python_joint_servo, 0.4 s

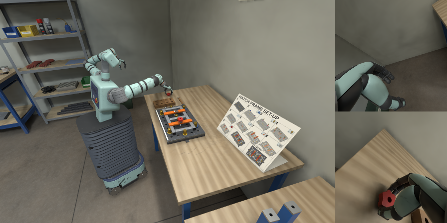R joints 108 23 -98 63 -140 96 -101, 655 -40 -8, 0 0 -100, 77 -64 0, 35, tips 13 15 105, 18 62 105, 3 62 105. L joints 124 125 -74 136 130 -108 92, 365 380 236, -1 -1 -100, -94 -34 1, 45, tips 12 -10 105, 18 -68 105, 4 -68 105. Torso joints 162. Base. Camera -190 -1317 762, 45 71 -54, 82 -57 -5
right.servo_j([1.888, 0.407, -1.706, 1.106, -2.440, 1.679, -1.764])
right.gripper.move(0.035)
right.move_thumb(0.013, 0.015, 0.105)
right.move_index(0.018, 0.062, 0.105)
right.move_middle(0.003, 0.062, 0.105)
left.servo_j([2.158, 2.187, -1.293, 2.379, 2.268, -1.893, 1.612])
left.gripper.move(0.045)
left.move_thumb(0.012, -0.010, 0.105)
left.move_index(0.018, -0.068, 0.105)
left.move_middle(0.004, -0.068, 0.105)
torso.move(0.162)
base.move(0.000, 0.000, 0.000)

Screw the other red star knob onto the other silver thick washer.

right.servo_j([1.945, 0.486, -1.678, 1.200, -2.441, 1.748, -1.805])
right.gripper.move(0.020)
right.move_thumb(0.014, 0.029, 0.102)
right.move_index(0.017, 0.054, 0.103)
right.move_middle(0.003, 0.057, 0.104)
left.servo_j([2.158, 2.187, -1.292, 2.380, 2.269, -1.894, 1.614])
left.move_thumb(0.013, -0.010, 0.105)
left.move_index(0.018, -0.068, 0.106)
left.move_middle(0.004, -0.067, 0.105)
